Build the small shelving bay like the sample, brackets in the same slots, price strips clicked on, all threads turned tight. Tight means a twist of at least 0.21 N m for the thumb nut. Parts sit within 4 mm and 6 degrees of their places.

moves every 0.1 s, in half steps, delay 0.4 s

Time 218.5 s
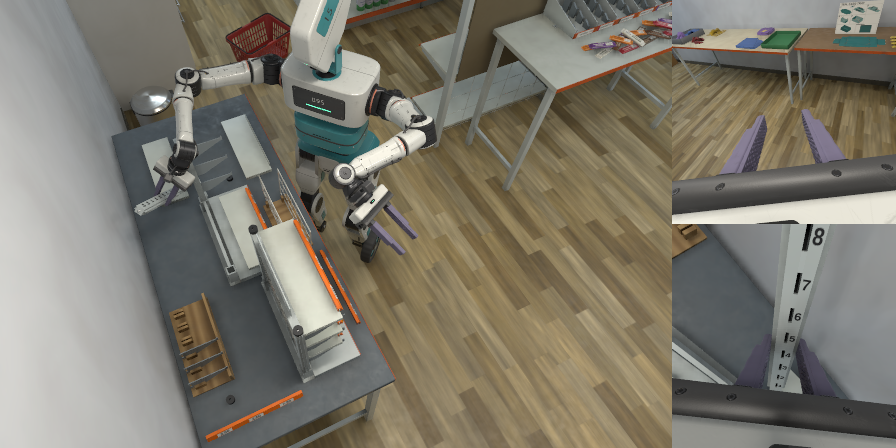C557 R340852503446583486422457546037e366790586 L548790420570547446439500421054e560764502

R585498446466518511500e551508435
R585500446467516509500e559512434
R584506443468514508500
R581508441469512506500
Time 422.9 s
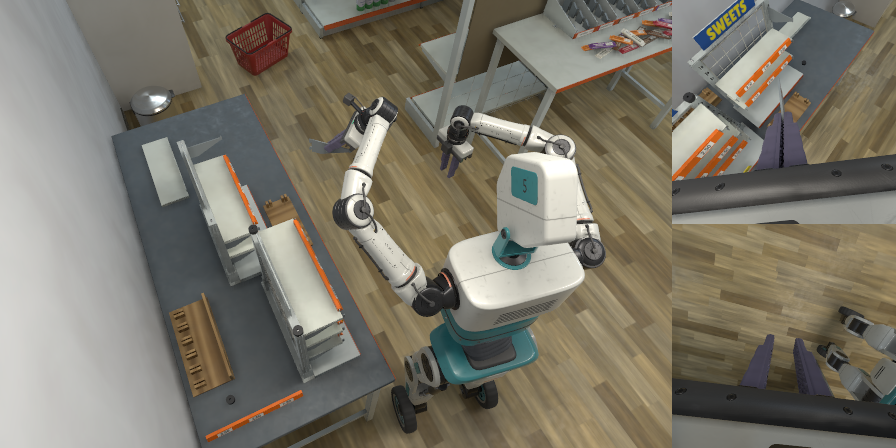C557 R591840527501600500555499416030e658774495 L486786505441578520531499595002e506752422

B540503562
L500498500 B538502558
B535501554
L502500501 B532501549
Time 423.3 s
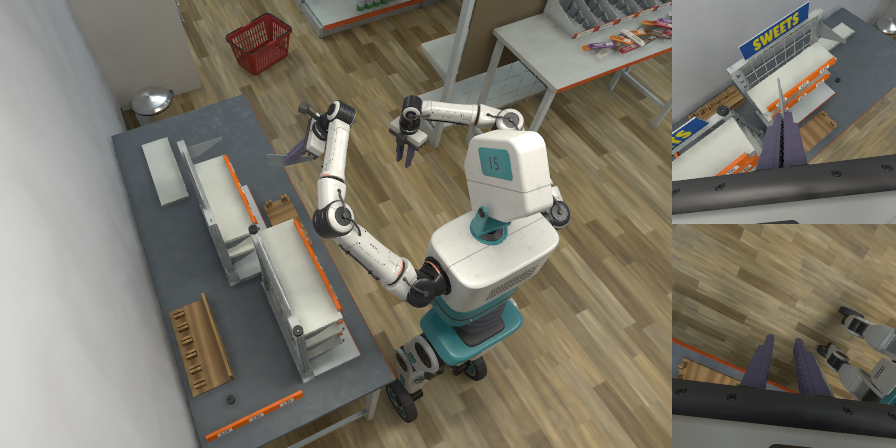C557 R553840538501600500572499431030e626774521 L455786492438579506509499600002e494752416

B529501544
B526501540
L502498501 B522501535
R502500501 L502498501 B519501529
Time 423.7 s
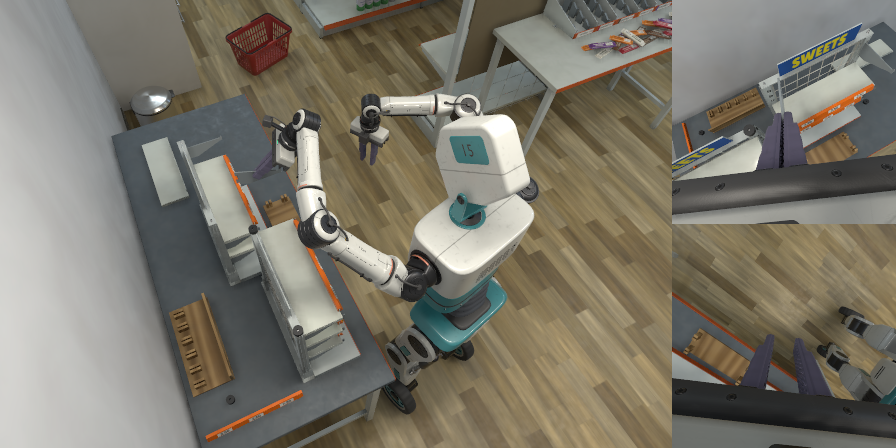C557 R522841539501600500584499445030e596774537 L433786477438579495491500600002e485752409

B515500524
B512500519
B508500513
R503498499 L502500501500502500500 B505500507
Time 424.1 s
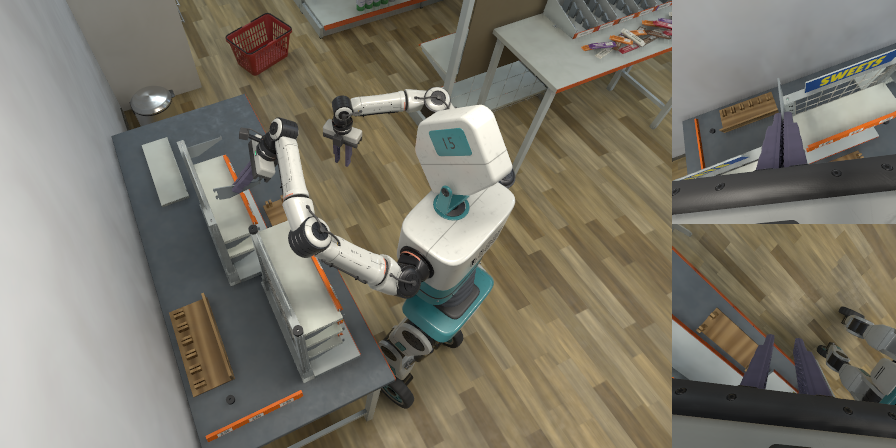C557 R500841537501600500590499456030e574774544 L420786465439579487478499598002e480752403

B502500505
L502498501 B500500515
R500500500 B500500533
R498500496 L499500494 B500500547
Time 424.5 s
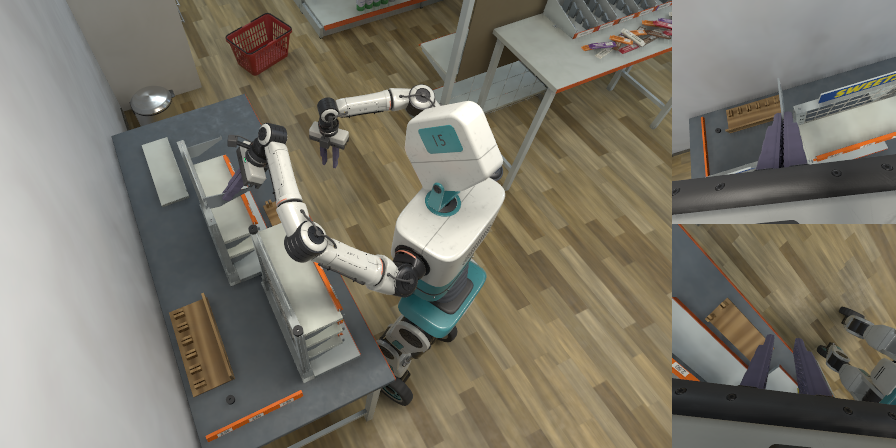C557 R490841535501600500592499461030e564774546 L415786458440579483473500596002e478752400

B500500551
B500500544
B500500528
hold
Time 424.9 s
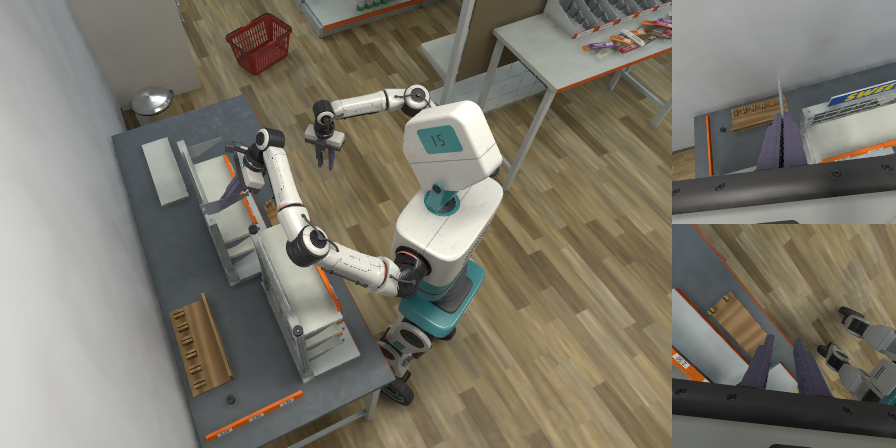C557 R485840531500600500594500466030e558774546 L414786450441578481468500595002e480752395

R501500506 L501498506
hold
R500500500 L499500502
hold
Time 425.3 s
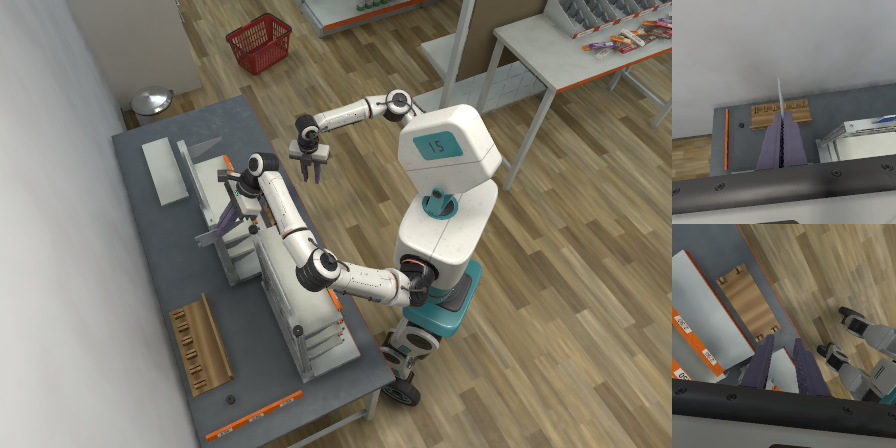C557 R474840516501600501598499479030e544774541 L414786427444579474457499590002e487752381

hold
hold
L503522524
L506548548501502498500
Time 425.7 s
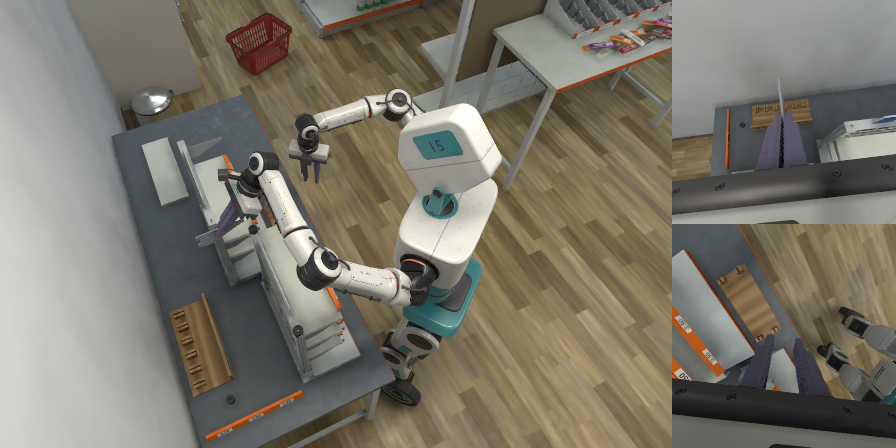C557 R474840517500600500598500479030e545774541 L414786428444579473457500590002e487752382

L509564566501504496500
L515568575502506489500
L520566581506510484500
L522564585506512480500
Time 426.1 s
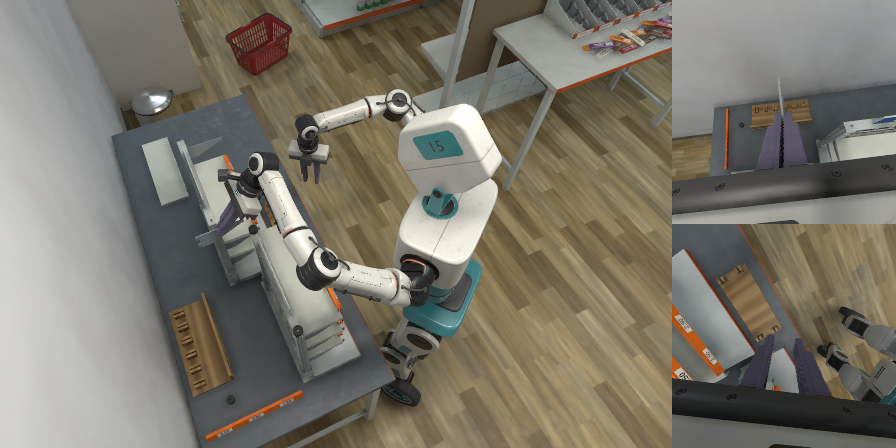C557 R474840517500600500598500479030e545774541 L414788429444579474457499590002e486753383

L526560590509516472500
L525556592511518469500
L518554584510516475500
L506554574506512484500
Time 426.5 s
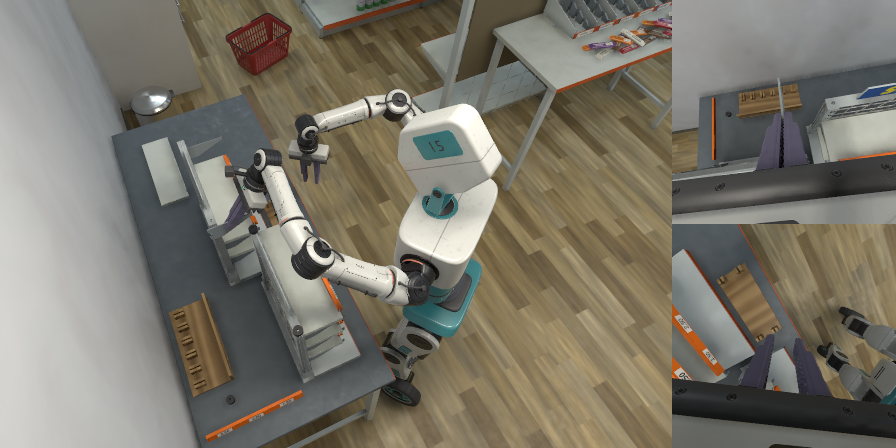C557 R474840517500600500598500479030e545774541 L417802445449583477461501592002e482757393

L492564555498498506500
L483572537491486528500
L482566517489482538500
L485552504491482535500
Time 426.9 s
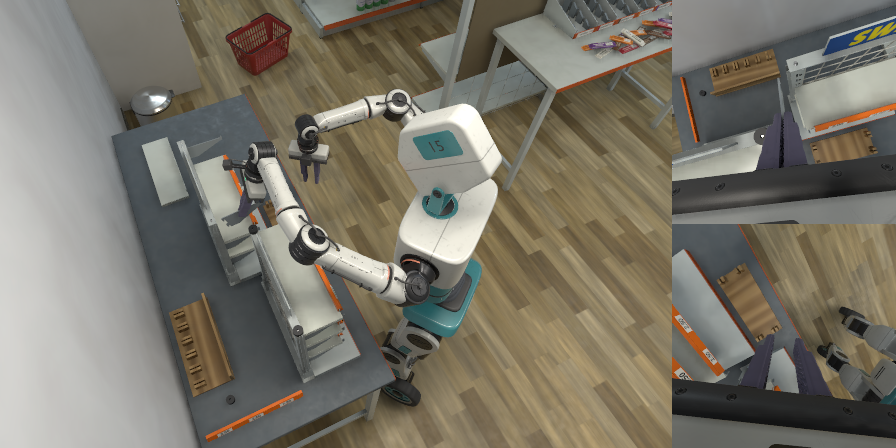C557 R474840517500600500598500479030e545774541 L422815465466593488472502596002e479764407

L488536497492486526500
L487520494494490516500e507504519
L484510492497496508500
L478502490
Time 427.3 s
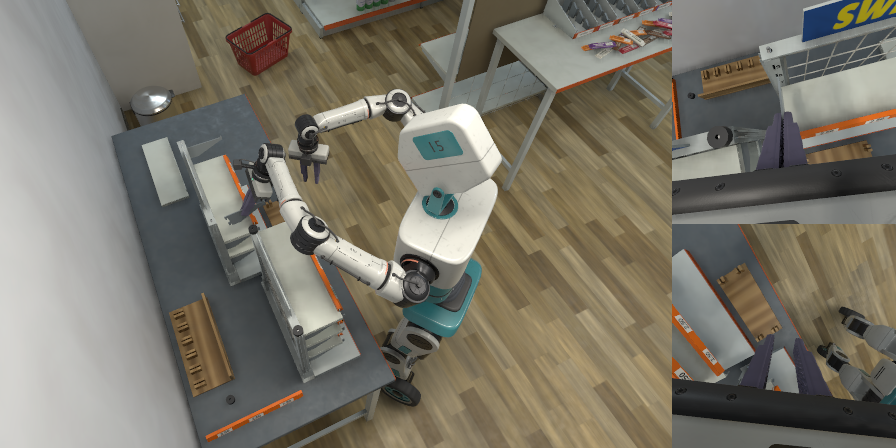C557 R474840517500600500598500479030e545774541 L419830474453586481465502594002e479770417

L486500493
hold
hold
hold
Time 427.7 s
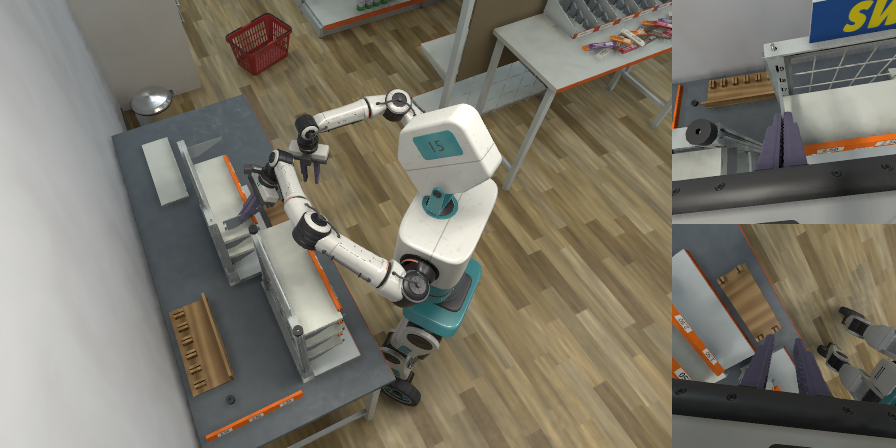C557 R474840517500600500598500479030e545774541 L416835473444578473458501591002e480772421

L498498499500498500500
L495498497
L492496497
L492496497
